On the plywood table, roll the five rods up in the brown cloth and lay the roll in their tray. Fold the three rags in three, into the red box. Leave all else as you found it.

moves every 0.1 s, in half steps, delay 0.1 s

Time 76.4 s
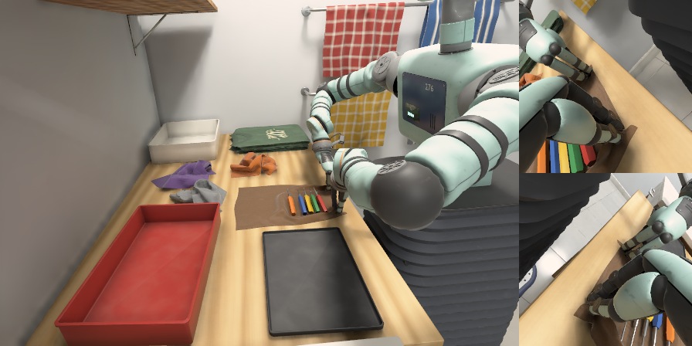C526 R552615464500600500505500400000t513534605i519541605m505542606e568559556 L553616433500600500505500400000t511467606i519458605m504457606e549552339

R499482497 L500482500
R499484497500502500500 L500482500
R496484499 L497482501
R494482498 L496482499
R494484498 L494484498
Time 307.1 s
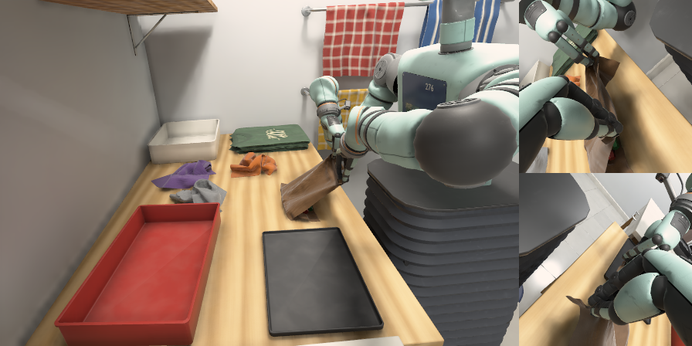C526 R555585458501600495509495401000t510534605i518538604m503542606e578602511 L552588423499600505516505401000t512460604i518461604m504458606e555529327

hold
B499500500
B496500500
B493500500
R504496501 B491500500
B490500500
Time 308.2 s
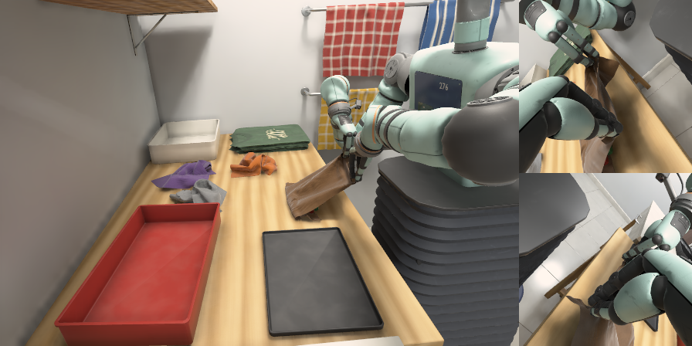C526 R564585458501600495509495401000t510534605i518538604m503542606e586602512 L562588424499600505516505401000t512460604i518461604m504458606e564529327

B487500500
B488500500
B490500500
B492500500
B494500500
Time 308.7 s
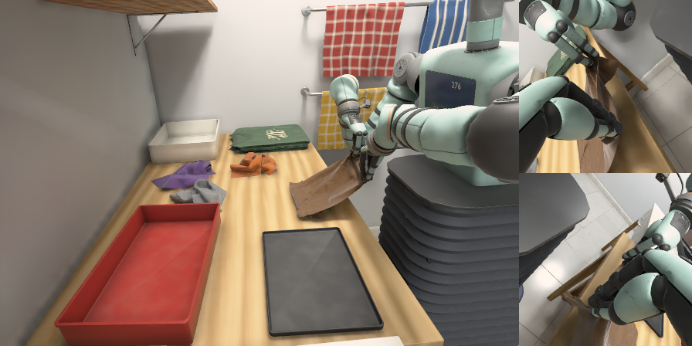C526 R571585459501600495509495401000t510534605i518538604m503542606e593602512 L568588424499600505516505401000t512460604i518461604m504458606e571529328

B496500500
hold
hold
hold
hold
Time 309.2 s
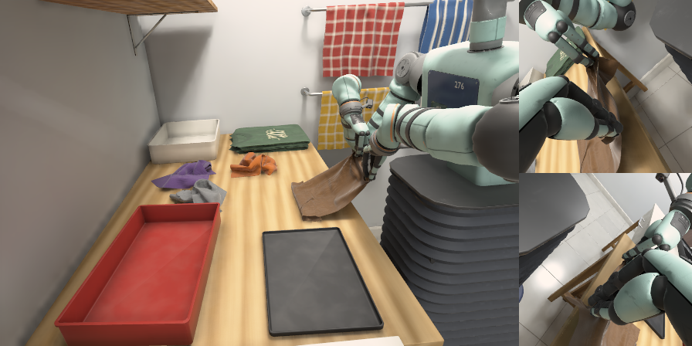C526 R572585459501600495509495401000t510534605i518538604m503542606e595602512 L570588424499600505516505401000t512460604i518461604m504458606e572529328

hold
hold
hold
hold
hold
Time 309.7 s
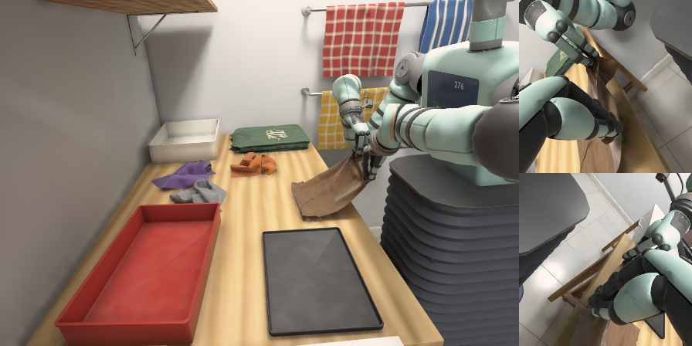C526 R572585459501600495509495401000t510534605i518538604m503542606e595602512 L570588424499600505516505401000t512460604i518461604m504458606e572529328

hold
hold
R502504501 L504502501
R502510501 L504508501
R504516501498500499500 L504514501499500497500
R504522501498500496500e529512496 L507518500
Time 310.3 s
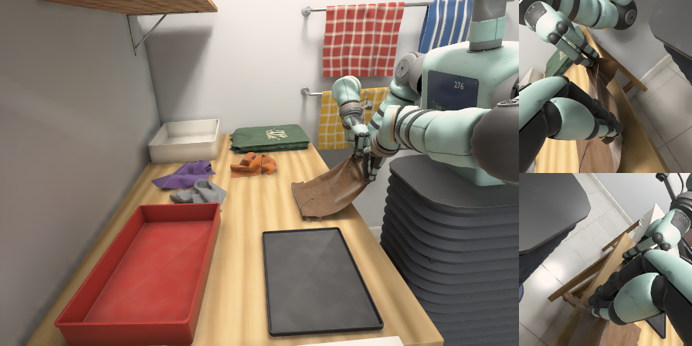C526 R572586459501600495509495401000t510534605i518538604m503542606e597603512 L570589425499600505516505401000t512460604i518461604m504458606e572530328

R503524499e529510496 L509518501501500498500
R502522501498502499500e530510492 L509518501501500498500
R503522502498502499500 L507518500499500497500
R504524501 L507518500499500497500
R503522499499500497500 L506518502
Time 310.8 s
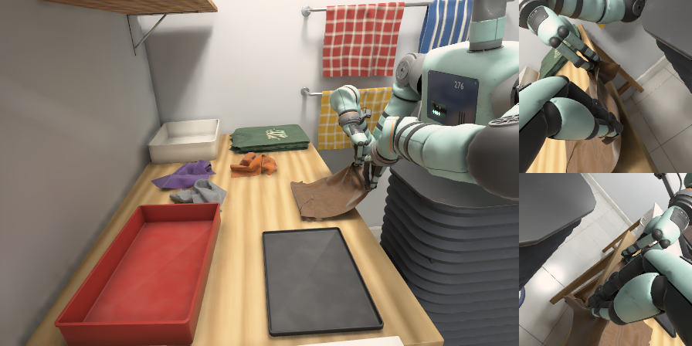C526 R573593459504600493508493401000t510534605i518538604m503542606e606606510 L571595425502600505516505401000t512460604i518461604m504458606e572535328

R502522501 L504518501501500498500
R502522501498500499500e527506489 L506520499
R503524499498500499500e527506489 L507520500499500497500
R503524499498500499500e527506485 L506520502
R503522502497500501500e530506482 L504522501
